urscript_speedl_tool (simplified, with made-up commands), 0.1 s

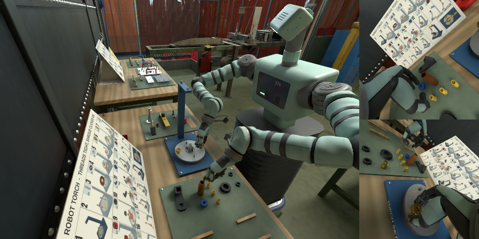R 121 565 639, 1 100 2, -65 2 -76, 29, tips 13 19 104, 20 60 106, 6 61 106. L 142 539 410, 0 100 0, 87 0 49, 12, tips 14 -22 90, 14 -56 91, 5 -37 62. Base. Camera 624, 1 55 84, 100 -1 0

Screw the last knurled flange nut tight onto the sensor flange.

right: speedl(in_tool([0.004, -0.001, 0.000, -0.03, 0.00, -1.84]), a=5)
right: rq_move(151)
right: set_thumb([-0.006, 0.019, 0.001])
right: set_index([0.000, -0.012, -0.008])
right: set_middle([0.000, 0.000, 0.000])
left: speedl(in_tool([0.000, 0.000, 0.000, 0.00, 0.00, 0.00]), a=5)
left: rq_move(216)
left: set_thumb([0.000, 0.000, 0.000])
left: set_index([0.000, 0.000, 0.000])
left: set_middle([0.000, 0.000, 0.000])
set_base([0.000, 0.000, 0.00])
